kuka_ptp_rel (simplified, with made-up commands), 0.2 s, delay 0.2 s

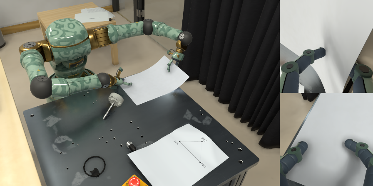R joints 114 10 -104 108 117 -21 56, 329 194 8, -29 80 -52, 94 34 0, 40, tips 0 -26 96, 0 25 97. L joints -42 85 70 87 124 -89 -93, 392 404 34, 18 -58 -80, 0 81 -59, 0, tips 0 6 96, 0 -5 95. Torso joints 18. Camera 1238 -247 761, -67 38 -63, 50 87 0

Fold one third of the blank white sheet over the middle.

R: GRIP(39.9)
L: PTP_REL {A1 1.56, A2 1.27, A3 1.59, A4 8.85, A5 -11.20, A6 -3.21, A7 7.95}
L: GRIP(0.4)
L: SET_index({index_x 0.0, index_y 1.3, index_z 0.5})
